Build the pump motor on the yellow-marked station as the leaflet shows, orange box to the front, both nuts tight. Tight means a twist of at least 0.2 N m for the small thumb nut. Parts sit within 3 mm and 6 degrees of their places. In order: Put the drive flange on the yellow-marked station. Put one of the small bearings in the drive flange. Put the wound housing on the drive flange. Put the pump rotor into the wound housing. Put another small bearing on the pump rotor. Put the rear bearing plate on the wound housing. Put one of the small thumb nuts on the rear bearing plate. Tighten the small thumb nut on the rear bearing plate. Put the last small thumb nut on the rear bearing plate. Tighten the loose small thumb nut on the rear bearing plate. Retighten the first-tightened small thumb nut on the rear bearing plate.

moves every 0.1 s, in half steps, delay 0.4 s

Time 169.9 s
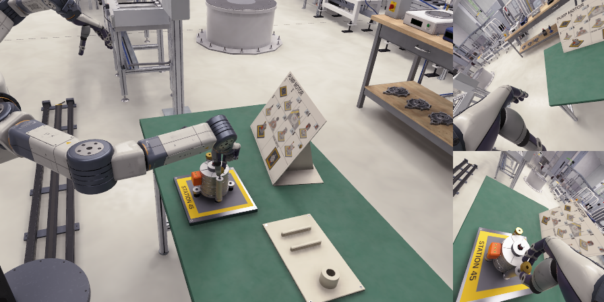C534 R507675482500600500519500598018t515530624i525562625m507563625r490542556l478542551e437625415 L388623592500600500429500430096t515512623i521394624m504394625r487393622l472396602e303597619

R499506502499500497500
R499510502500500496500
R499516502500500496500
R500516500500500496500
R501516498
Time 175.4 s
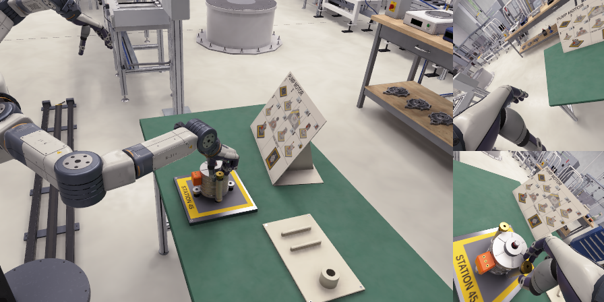C534 R507680482499600499561501579033t515523624i524571626m507571625r490540566l478539559e433629408 L388623592500600500429500430096t515512623i521394624m504394625r487393622l472396602e303597619

hold
R499500502500492500500
hold
R498500499
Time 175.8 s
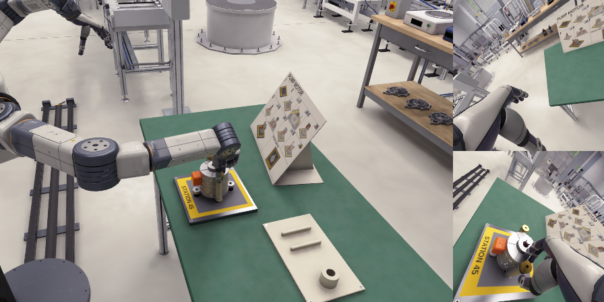C534 R507680482500600500500500600033t515523624i524571626m507571625r490540566l478539559e440625419 L388623592500600500429500430096t515512623i521394624m504394625r487393622l472396602e303597619

Rt500510500i500494500m500491501
Rm500490501
R499500497t500505500i500493500m500495500
Rt500502499i499498499m500498499
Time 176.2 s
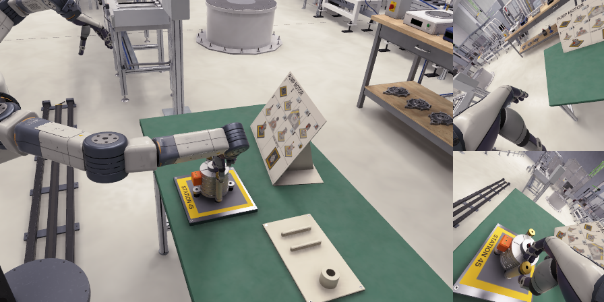C534 R507680482500600501484499599033t515523624i524570626m507571625r490540566l478539559e442625424 L388623592500600500429500430096t515512623i521394624m504394625r487393622l472396602e303597619

Rt500507498i499497499m499496498r500500499
Rt501513496i499495498m499492497r500500497l501500497
R500500500499516502500t501515495i499493498m499492496
R500500500499554502500t501514496r500500497
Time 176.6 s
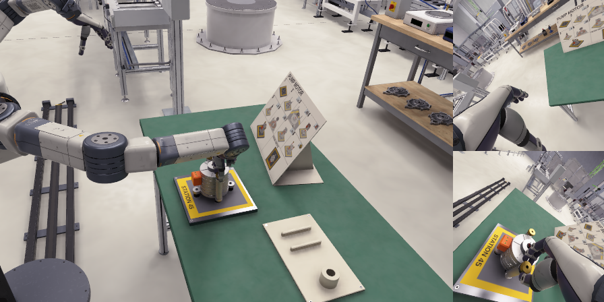C534 R507680482500600500485500599021t515528625i524565626m507564626r490540566l478539559e442625423 L388623592500600500429500430096t515512623i521394624m504394625r487393622l472396602e303597619

R500500500500586500500t501514496m500492497r500500497l501501498
R498498499501598498500m500493498l501501498
R500500500501596498500r500500497l500501498
R500500500500590500500
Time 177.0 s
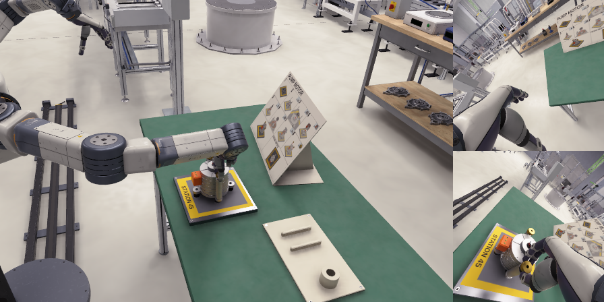C534 R507680482499600500492500600018t515530624i524563625m506563625r490540563l479539557e442625422 L388623592500600500429500430096t515512623i521394624m504394625r487393622l472396602e303597619

R500500500500588500500m500492497r500501497l500500498
R500500500500588500500
R500500500500590500500r500501498l500501498
R500500500500592500500
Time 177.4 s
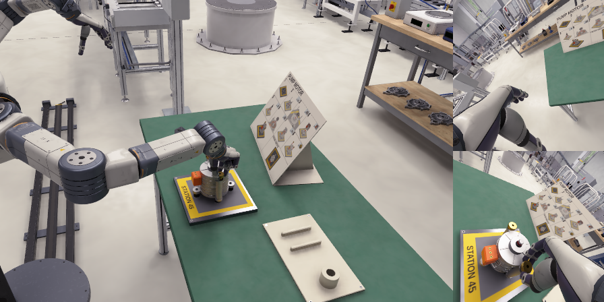C534 R507680482500600500554501584018t514530624i524563625m506563625r490540560l479540554e434628410 L388623592500600500429500430096t515512623i521394624m504394625r487393622l472396602e303597619

R500500500500598500500
R502500501498606499500r500501499l500501499e538472555
R502500501498614499500
R501500498500620500500e551464590
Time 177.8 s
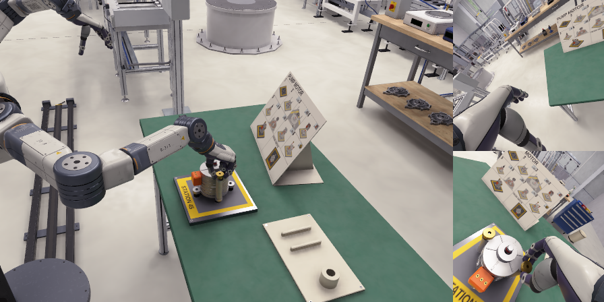C534 R507680482499600500592501538018t514530624i524563625m506563626r490541557l478541552e432629407 L388623592500600500429500430096t515512623i521394624m504394625r487393622l472396602e303597619

R501500498499620502500
R501498498499618502500
R501500498499620502500e538484608
R501500498499620502500
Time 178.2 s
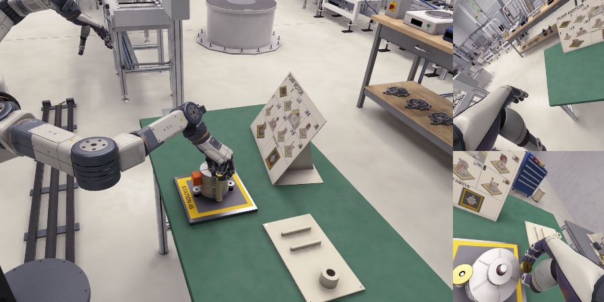C534 R507680482500600500594500466018t514530624i524563625m506563625r490542556l478542551e438625417 L388622592500600500429500430096t515512623i521394624m504394625r487393622l472396602e303597619

R500500500499602502500
R500500500499560502500
hold
hold
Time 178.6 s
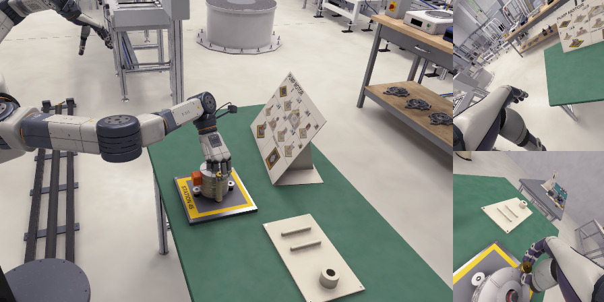C534 R507680482501600501539500408018t514529624i524563625m506562625r490542556l478542551e447621436 L388623592500600500429500430096t515512623i521394624m504394625r487393622l472396602e303597619

hold
Rt503513497i499496499m500494498r499501500
R498500499500492500500t501505499i500498500m500497499r500501500
R499498497500456500500t500499500i500501500m500501500r500499500
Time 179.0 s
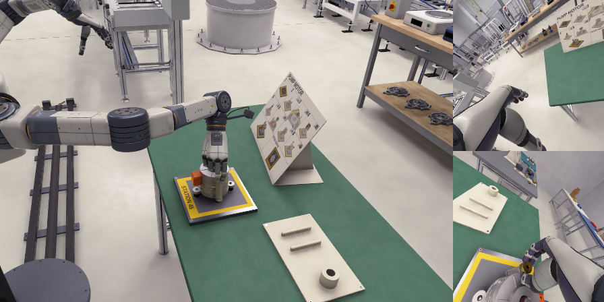C534 R507680482500600500504500400018t514529624i524562625m506562625r490542556l478542551e450621448 L388623592500600500429500430096t515512623i521394624m504394625r487393622l472396602e303597619

R501500498500414500500t499497500i500503500m500503500r500499500e482490429
R500500500500390500500t499496500i500505500m500505500
R498500499500382500500t500495500i500505500m500507500r500500503l500498503
R498500499502380501500t501497500i500504500m500505500r500499503l500499503
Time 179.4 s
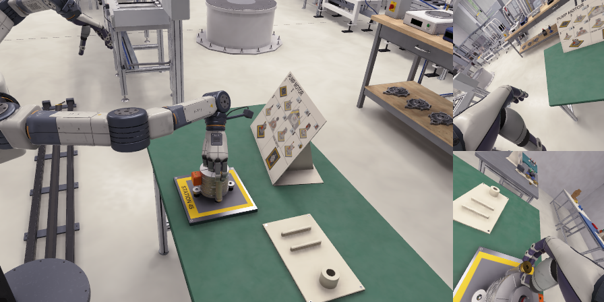C534 R507680482500600500509500400019t515529624i524563625m506563626r490543556l478542551e450621448 L388623592500600500429500430096t515512623i521394624m504394625r487393622l472396602e303597619

R500500500502382501500r500499507l500499503
R499498502501382498500l501498504
R499498502501382498500
R500498500503390499500r500500502l501499503
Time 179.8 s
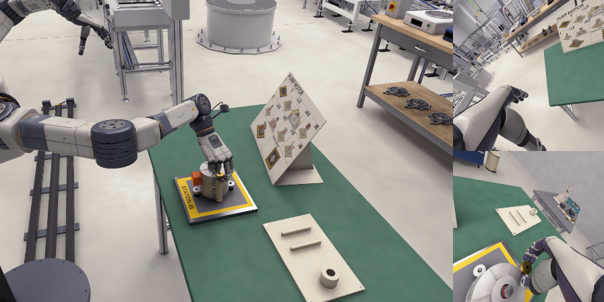C534 R507680482500600499574500432031t514523624i524568625m506569626r490542558l478541552e445621432 L388623592500600500429500430096t515512623i521394624m504394625r487393622l472396602e303597619

R501500498503400499500r500500502
R503498499503404499500r500500502l500500502
R503500499503410499500
R502498501503412499500
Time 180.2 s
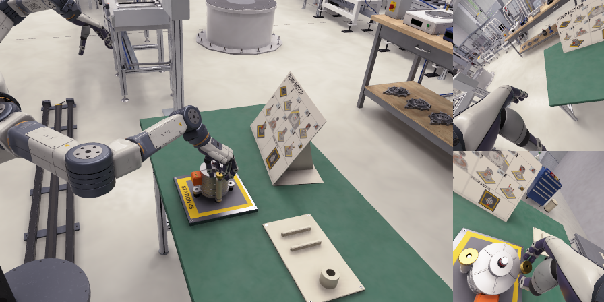C534 R507680482499600499600501507033t515523624i524570625m506571626r490541564l479539557e436627413 L388623592500600500429500430096t515512623i521394624m504394625r487393622l472396602e303597619

R500498500502414501500
R502498501502414501500e523484529 Le500500500
R502500501503412499500
R504496500503404499500
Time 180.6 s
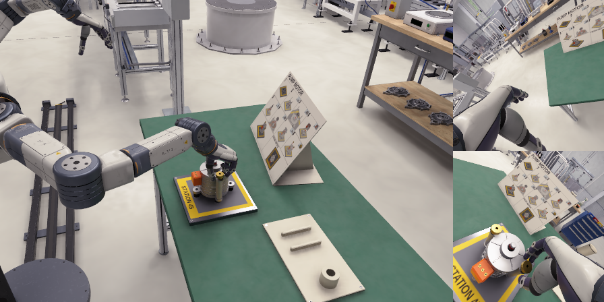C534 R507680482500600499575501566033t515523624i524570625m506571626r490540566l478539559e432629407 L388623592500600500429500430096t515512623i521394624m504394625r487393622l472396602e303597619

R500500500500400500500
R500500504503430499500
hold
R498500499500492500500
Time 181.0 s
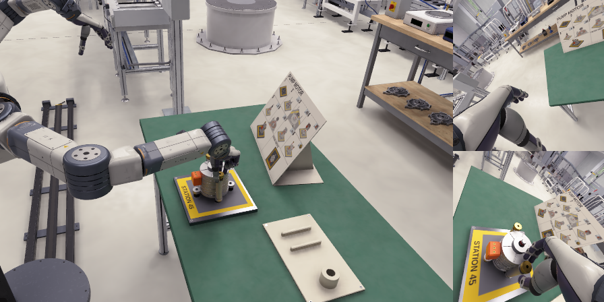C534 R507680482500600500524500597033t515523624i524570625m506571626r490540566l478539559e435627412 L388623592500600500429500430096t515512623i521394624m504394625r487393622l472396602e303597619

hold
hold
Rt500511500i500495500m500494500
R502502501
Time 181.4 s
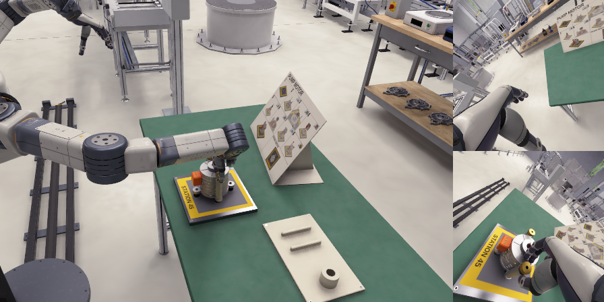C534 R507680482500600501485499599033t515523624i524570625m506571626r490540566l478539559e442626423 L388623592500600500429500430096t515512623i521394624m504394625r487393622l472396602e303597619

Rt500505500i500495500m500494500
Rt500499499i500495500m500494499
Rt500502499i500497500m500499499
R500502500499508502500t501509498i500499499m500498499r500500499
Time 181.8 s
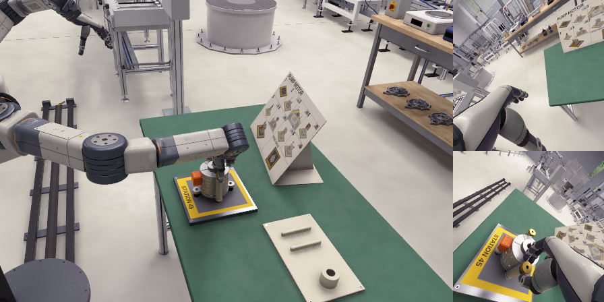C534 R507680482500600500484500599025t515528625i524567625m506568626r490540566l478539559e442626423 L388623592500600500429500430096t515512623i521394624m504394625r487393622l472396602e303597619

R501502498497542501500t501515496i499497498m500496498r500500497l501501498
R501500498498580499500t501518495i499495498m500494498
R498498499501594498500t502516496r500500497l501501497
R499498502503594499500r500500497
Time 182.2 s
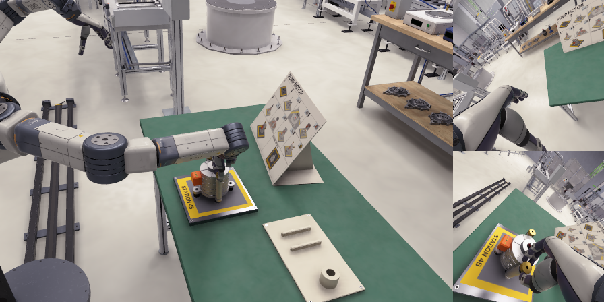C534 R507680482500600500484500599021t515528625i524563626m506564625r490540566l478539559e442626423 L388623592500600500429500430096t515512623i521394624m504394625r487393622l472396602e303597619

R501500503503590499500t502514496i499493498m500493497r500500497l500500498
R501500503500586500500r500500497l500500498
R501500503500588500500
R502500501500590500500r500501497l500501498
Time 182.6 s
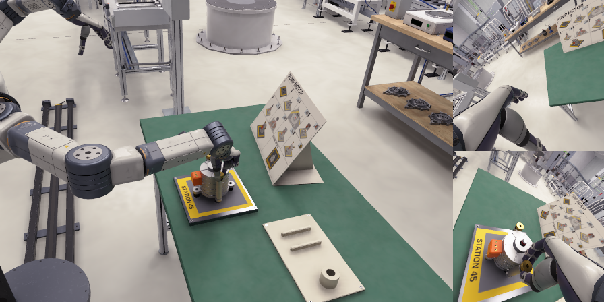C534 R507680482500600499535501594018t515532624i524565625m506564625r490541562l479540556e436627413 L388622592500600500429500430096t515512623i521394624m504394625r487393622l472396602e303597619

R502500501500596500500
R502500501500600500500
R502500501500606500500t503514496r499501498l500501498e533480548
R502500501498614499500
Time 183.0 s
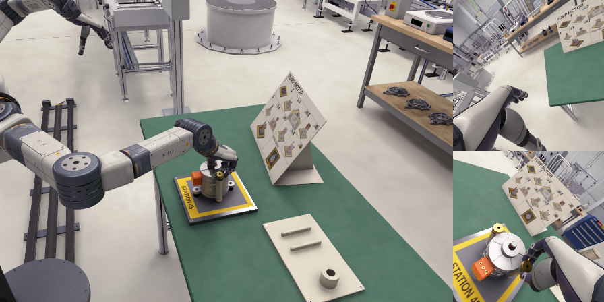C534 R507680482500600500582501558018t514531624i524564625m506564625r490541559l479540554e432629407 L388623592500600500429500430096t515512623i521394624m504394625r487393622l472396602e303597619

R503500499497618501500
R503500499497618501500e552470600
R503500499499620502500
R503500499497622501500
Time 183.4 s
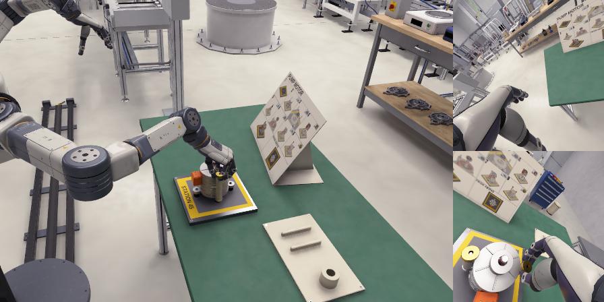C534 R507680482500600501600500492018t515531624i524564625m506564625r490542557l478542552e435628412 L388623592500600500429500430096t515512623i521394624m504394625r487393622l472396602e303597619

R501500498498622503500
R501500498498614503500e526496601
R501500498498574503500t504515496r500501500
hold
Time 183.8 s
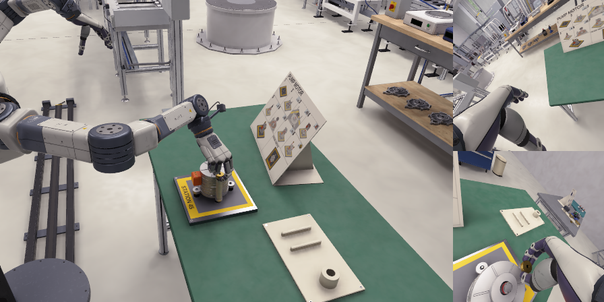C534 R507680482501600501563501423018t515530625i524563625m506564625r490542556l478542551e444622429 L388623592500600500429500430096t515512623i521394624m504394625r487393622l472396602e303597619

R499500497499508502500
hold
hold
Rt502508498i499497499m500497499
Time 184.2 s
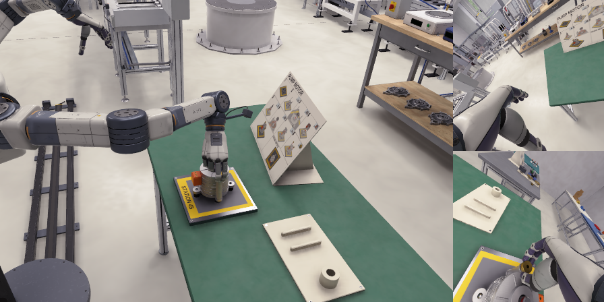C534 R507680482501600500506500400018t514531624i524563625m506564625r490542556l478542551e450622447 L388623592500600500429500430096t515512623i521394624m504394625r487393622l472396602e303597619

R499500497499492502500t499500500i500499500m500500501
R499500497499458502500t500498500i500502500m500502500
R501500498499420502500t500496500i500504500m500504500
R499500497499398502500t500494499i500507500m500507499r500499502l500499501
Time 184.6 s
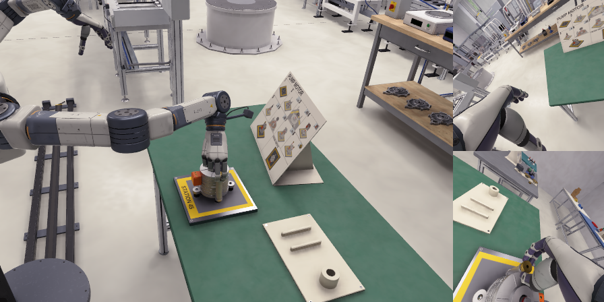C534 R507680482501600500504500400018t515530625i524563625m506564625r490543556l478542551e450622448 L388623592500600500429500430096t515512623i521394624m504394625r487393622l472396602e303597619

R499500497500392500500t500494500i500504501m500505500r500499504l501497503
R498500499500390500500t501497500m500502500l500499504e464512404
R497500501500390500500t501500500r500499506l500499503
R497500501502392501500i499500500l500501504
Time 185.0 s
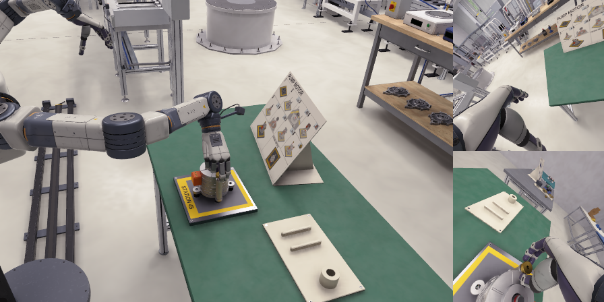C534 R507680482500600500539500408026t515526625i524566625m506567625r490543556l478542551e449622441 L388623592500600500429500430096t515512623i521394624m504394625r487393622l472396602e303597619

R498500499502392501500t500501500r500499505
R501500498500394500500r500500502
R501500498501396498500r500500502l500500501
R501500498503402499500
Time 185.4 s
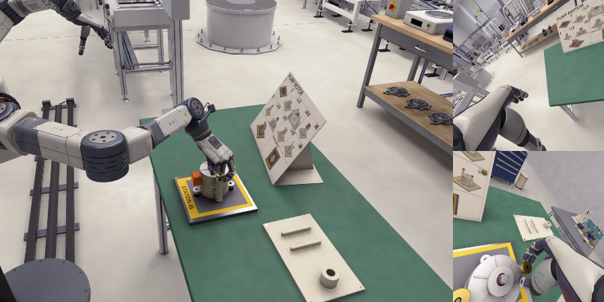C534 R507680482500600499592500460032t515523624i524570626m506570625r490541562l478540555e442624423 L388623592500600500429500430096t515512623i521394624m504394625r487393622l472396602e303597619

R501500498502408501500
R503500499502410501500l501499501
R503500499502414501500
R503500499502414501500
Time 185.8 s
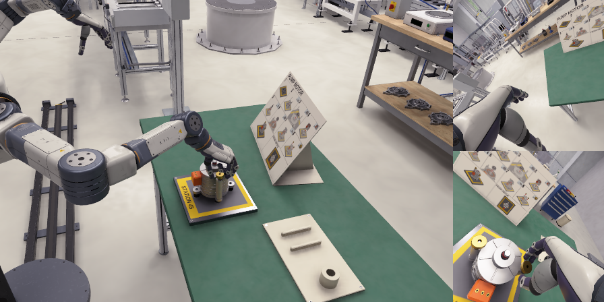C534 R507680482500600499595500531032t515523624i523570626m506570625r490541566l478540558e434629410 L388623592500600500429500430096t515512623i521394624m504394625r487393622l472396602e303597619

R502500501502410501500e526486535 Le500500500
R502500501502408501500l500500501
R502496501503428499500
R499500502501462498500
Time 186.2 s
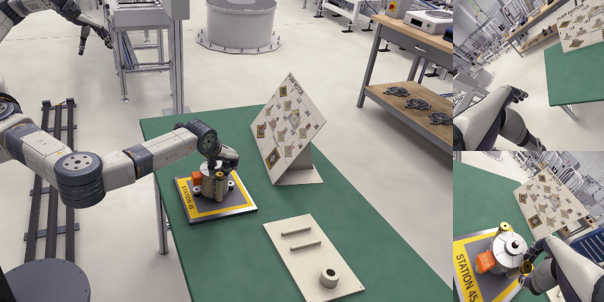C534 R507680482500600499560501580032t515523624i523570626m506570625r490540566l479539559e432629408 L388623592500600500429500430096t515512623i521394624m504394625r487393622l472396602e303597619

hold
R498500499500498500500
hold
hold
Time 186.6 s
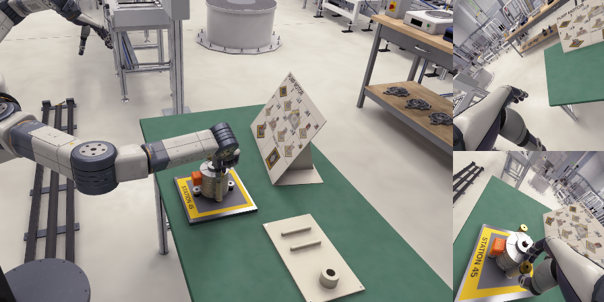C534 R507680482500600500511500599032t515523624i523570626m506570625r490540566l479539560e438627416 L388623592500600500429500430096t515512623i521394624m504394625r487393622l472396602e303597619

R502500501t500505500i500494500m500493500
R502500501m500490500
Rt500505500i500494500m500495500
Rt500505500i500495500m500496500
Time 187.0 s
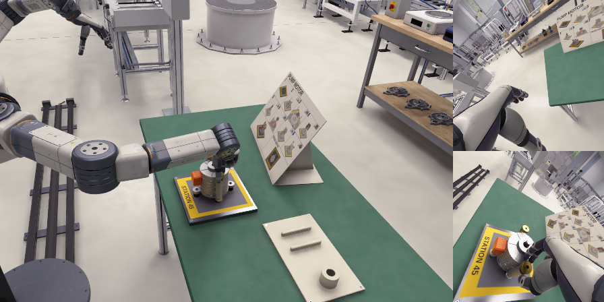C534 R507680482500600500508500600032t515523624i523570626m506570625r490540566l479539560e438627417 L388623592500600500429500430096t515512623i521394624m504394625r487393622l472396602e303597619

Rt500504499i500497499m500498499r500500499l500500499
R500502500500506500500t501509497i500496498m500495498r500500497l500500498
R500502500500538500500t501510497i499495498l501500497
R501500498500570500500r500500497
R501500498500586500500t501511498m499495499r500500497l501501498
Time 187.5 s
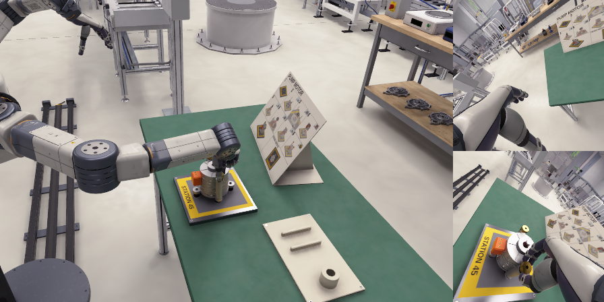C534 R507680482500600500508500600021t515528625i524564626m507563626r490540566l479539560e439627417 L388623592500600500429500430096t515512623i521394624m504394625r487393622l472396602e303597619

R500500500500588500500m499495498r500500497l501500498
R500500500500588500500t501512497i499493498m499494497r500500497l500500498
R500500500500590500500t501513496m500493497r500500497l500500498
R500500500500590500500t502514496i499492498l500500498
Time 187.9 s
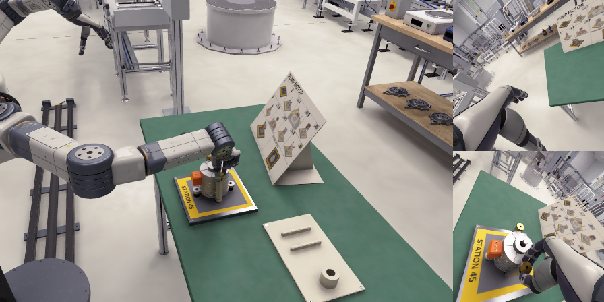C534 R507680482500600500532500595019t515528624i524563625m507563625r490540563l479539557e436628412 L388623592500600500429500430096t515512623i521394624m504394625r487393622l472396602e303597619

R500500500500592500500r500501497l500501498
R500500500500596500500l500501498e523484533
R502500501500602500500
R502500501500608500500e543470567
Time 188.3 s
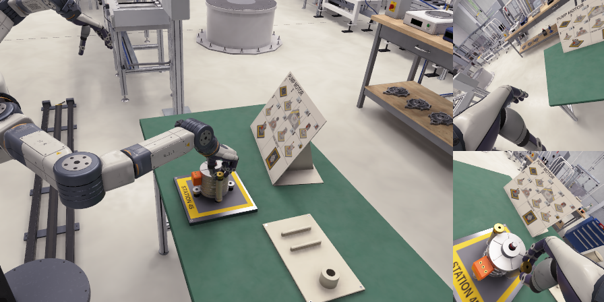C534 R507680482499600499580501560019t515529624i524563625m506562625r490540560l479540554e432629407 L388623592500600500429500430096t515512623i521394624m504394625r487393622l472396602e303597619

R502502501497610501500r500501499l500501499
R502500501497610501500
R502500501497610501500
R500500500499610502500r499501499e539484599
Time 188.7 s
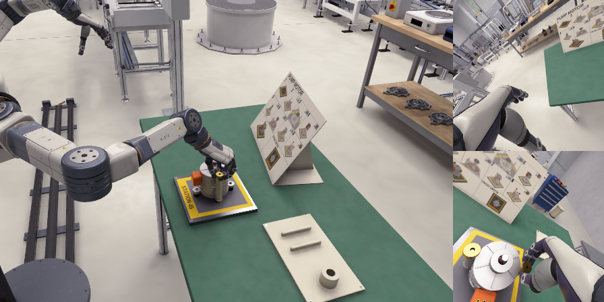C534 R507680482500600501600500499019t515529624i524563626m506562625r490541557l478541552e436627412 L388622592500600500429500430096t515512623i521394624m504394625r487393622l472396602e303597619

R502500501499610502500
R502500501499610502500
R499500502499582502500e519498577
R499500502499544502500
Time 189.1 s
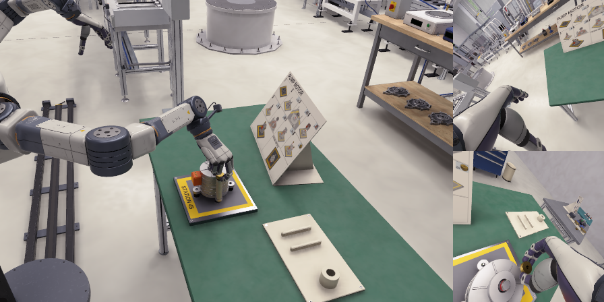C534 R507680482501600501572500431019t515529624i524562625m506562625r490542556l478542551e444623429 L388623592500600500429500430096t515512623i521394624m504394625r487393622l472396602e303597619

hold
R500500500501502503500
Rt503513497i499495499m500494498r500501500
Rt503510497i499496498m500495498
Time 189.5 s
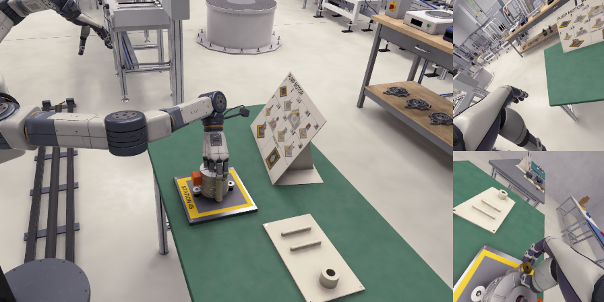C534 R507680482501600500511500401018t514529624i524562625m506562625r490543556l478542551e450622446 L388623592500600500429500430096t515512623i521394624m504394625r487393622l472396602e303597619

Rt502507498i499497499m500496499
Rt500502500i500499500m500499500r500499500
R502500501500490500500t499499500i500501500m500501500
R502500501500454500500t500497500i500503500m500503500
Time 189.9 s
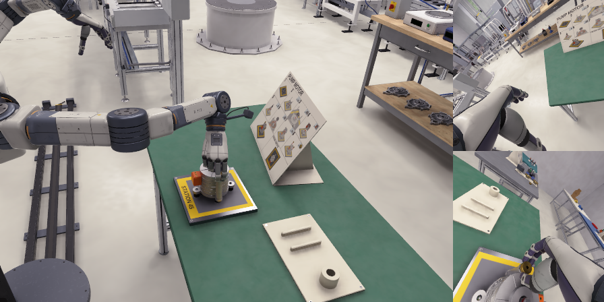C534 R507680482500600500505500400019t515529624i524562626m506562625r490543556l478542551e450621448 L388623592500600500429500430096t515512623i521394624m504394625r487393622l472396602e303597619

R500500500500418500500t500495500i500506500m500506500
R498500499500398500500t500495500i500507500m500507499r500499502l500500503
R498500499500394500500t500498500i500504500r500498506l501498505
R500500500500394500500m500502500r500499505l501497504e462510404
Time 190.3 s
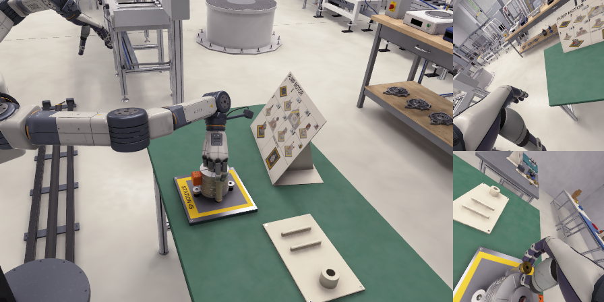C534 R507680482500600500507500400021t515528625i524563626m506563626r490542556l478542551e450621448 L388623592500600500429500430096t515512623i521394624m504394625r487393622l472396602e303597619

R500500500503392499500l501498504
R500500500503392499500m500499500r500500502l500499504
R498500499500392500500m500499500r500500502l500500503
R500500500500392500500r500500502
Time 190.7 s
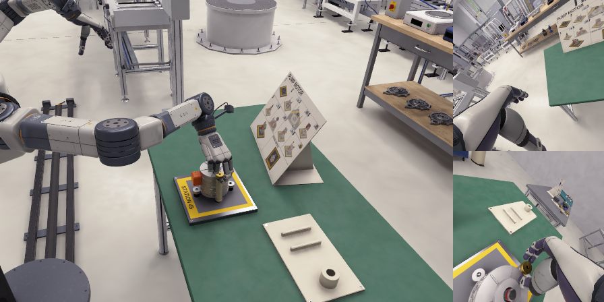C534 R507680482500600499565500424033t514523624i524570626m506571625r490541559l478541554e446622432 L388623592500600500429500430096t515512623i521394624m504394625r487393622l472396602e303597619

R501500498503394499500r500500502
R501500498503400499500r500500502
R501500498503408499500r500500502
R503500499502412501500
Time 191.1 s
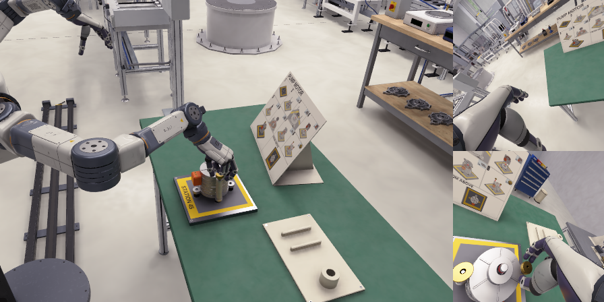C534 R507680482499600499599500488032t515523624i524570626m506571625r490540563l478539559e437626415 L388623592500600500429500430096t515512623i521394624m504394625r487393622l472396602e303597619

R503498499502414501500
R502500501502412501500
R502500501502410501500e527486538
R502500501502410501500
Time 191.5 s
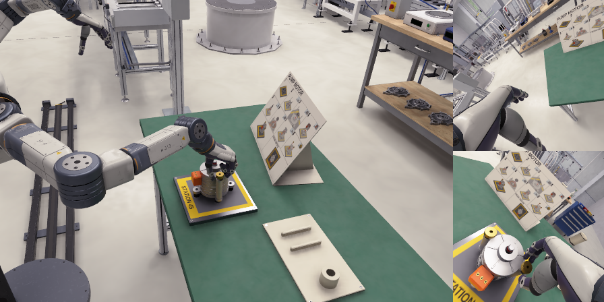C534 R507680482500600499584501555032t515523624i524570626m506570625r490540565l478539559e432629407 L388623592500600500429500430096t515512623i521394624m504394625r487393622l472396602e303597619

R502498501503438499500
R499500502
R498498499501494498500
R498498499
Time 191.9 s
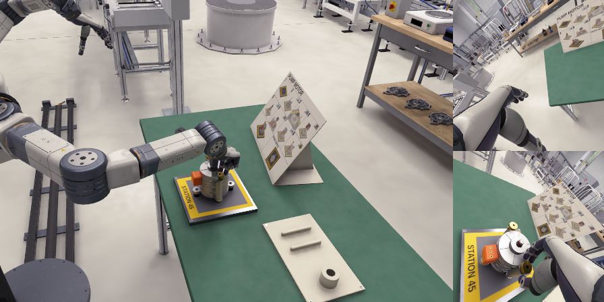C534 R507680482499600499538501592032t515523624i524570626m506570625r490540566l478539559e435628411 L388622592500600500429500430096t515512623i521394624m504394625r487393622l472396602e303597619

hold
hold
hold
R500502500t500505500i500495500m500495500
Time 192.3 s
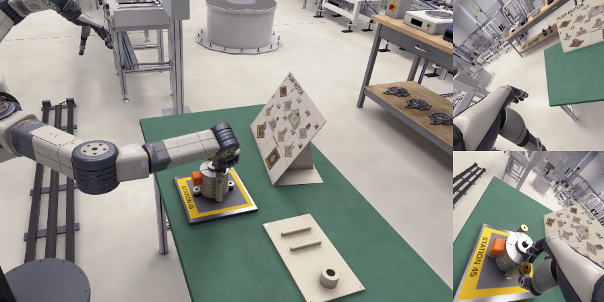C534 R507680482500600500512500599032t515523624i524570626m506570625r490540566l478539559e438627416 L388623592500600500429500430096t515512623i521394624m504394625r487393622l472396602e303597619

Ri500494500m500490500
Rt500505500i500494500m500495500
Rt501500500i500494500m500495500
Rt501504499i500498499m500499499
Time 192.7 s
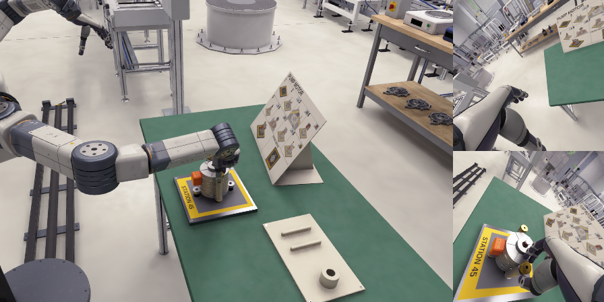C534 R507680482500600500511499599032t515523624i524570626m506570625r490540566l478539559e438627416 L388623592500600500429500430096t515512623i521394624m504394625r487393622l472396602e303597619

R500500500499506502500t501509497i499497498m500497498r500500497l501500498
R501502498499536502500t501511497m500497498
R500500500500568500500t501511497i499496499m499495498r500500497l501501497
R498498499500586500500t501510498r500500497
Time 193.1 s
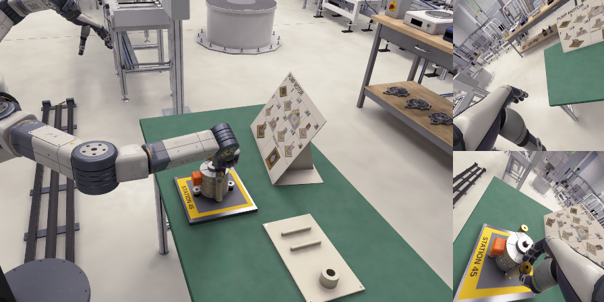C534 R507680482500600500511499599022t515527625i524564626m507564626r490540566l478539559e438627416 L388623592500600500429500430096t515512623i521394624m504394625r487393622l472396602e303597619

R499498502500588500500t501509498i499495499l500500498
R501500503500586500500t502509498i499494498r500500497l500500498
R501500503501588498500t502511497i499493498m500494498l500500498
R500500500501588498500t503513497r500501497l500501498
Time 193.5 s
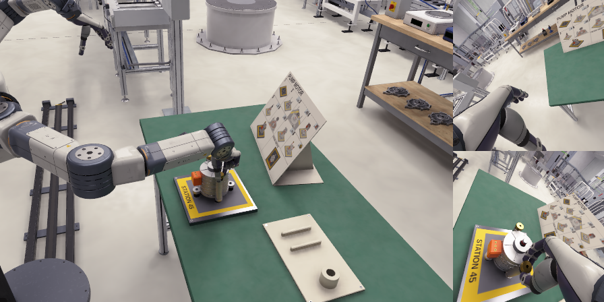C534 R507681482499600500533501594019t514529624i524564625m506563625r490540563l479540557e435628412 L388623592500600500429500430096t515512623i521394624m504394625r487393622l472396602e303597619

R500500500500596500500l500501498
R502500501499602502500r500501498l500501498e529482539 Le498500499
R502500501497608501500r500501498
R502498501498608499500
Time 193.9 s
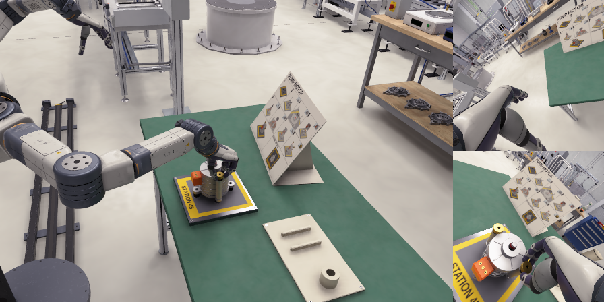C534 R507680482500600500581500559019t514529624i524563625m506562625r490540560l479540554e432629407 L388623592500600500429500430096t515512623i521394624m504394625r487393622l472396602e303597619

R502500501497608501500e548470583
R502500501499608502500r499501499l500501499
R502500501497608501500
R502500501497608501500e538482601
